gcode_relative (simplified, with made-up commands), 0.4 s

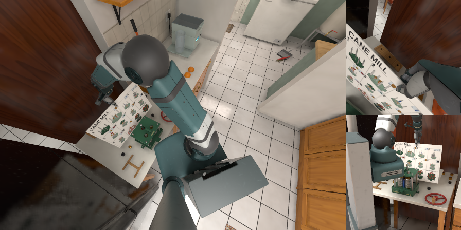R 472 360 319, -18 -20 -96, 71 65 -27, 0, tips 16 40 124, 23 53 125, 7 52 125. Base. Camera -2 152 929, 41 -15 -90, -35 -94 0

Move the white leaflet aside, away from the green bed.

G91 G1 X-24.1 Y34.2 Z1.7 A0.9 B0.4 C1.5 S0.0
